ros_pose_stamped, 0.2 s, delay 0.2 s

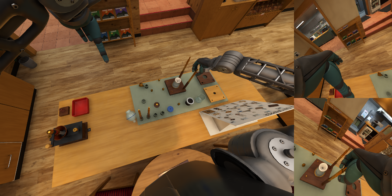R 391 -512 271, -1 0 -100, 93 -37 -1, 20, tips 15 29 124, 24 64 125, 6 64 126, -10 40 66. L 531 -39 564, 0 0 -100, -100 0 0, 96, tips 15 12 123, 21 -106 124, 4 -106 125, -13 -107 122. Head -31 67. Camera 210 -30 796, 33 -20 -92, -52 -86 0
right_pose: {position: {x: 0.3906, y: -0.5124, z: 0.2705}, orientation: {x: -0.826, y: -0.563, z: 0.006, w: 0.001}}
right_gripper: {position: 0.0204}
right_thumb: {thumb_x: 0.0147, thumb_y: 0.0290, thumb_z: 0.1242}
right_index: {index_x: 0.0242, index_y: 0.0644, index_z: 0.1251}
right_middle: {middle_x: 0.0058, middle_y: 0.0642, middle_z: 0.1256}
right_ring: {ring_x: -0.0100, ring_y: 0.0400, ring_z: 0.0660}
left_pose: {position: {x: 0.5309, y: -0.0387, z: 0.5642}, orientation: {x: 0.707, y: -0.707, z: 0.000, w: 0.000}}
left_gripper: {position: 0.0960}
left_thumb: {thumb_x: 0.0151, thumb_y: 0.0120, thumb_z: 0.1231}
left_index: {index_x: 0.0211, index_y: -0.1057, index_z: 0.1242}
left_middle: {middle_x: 0.0040, middle_y: -0.1062, middle_z: 0.1253}
left_ring: {ring_x: -0.0125, ring_y: -0.1069, ring_z: 0.1216}
head: {pan: -0.541, tilt: 1.171}

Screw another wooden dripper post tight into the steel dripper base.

right_pose: {position: {x: 0.3916, y: -0.5146, z: 0.2708}, orientation: {x: -0.639, y: -0.769, z: 0.000, w: 0.004}}
right_gripper: {position: 0.0207}
right_thumb: {thumb_x: 0.0148, thumb_y: 0.0285, thumb_z: 0.1244}
right_index: {index_x: 0.0242, index_y: 0.0645, index_z: 0.1251}
right_ring: {ring_x: -0.0099, ring_y: 0.0400, ring_z: 0.0655}
left_pose: {position: {x: 0.5312, y: -0.0388, z: 0.5637}, orientation: {x: 0.707, y: -0.707, z: 0.000, w: 0.000}}
